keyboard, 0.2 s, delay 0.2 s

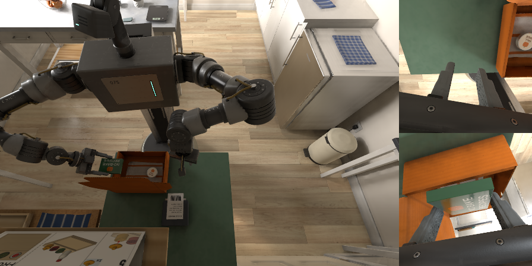R -451 865 264, 68 73 2, 1 -3 100, 74. L -59 772 254, 0 100 0, -97 0 26, 35. Base. Camera 994, 0 89 46, 100 0 0

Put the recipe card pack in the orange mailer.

R> d32 f20 s4 x10
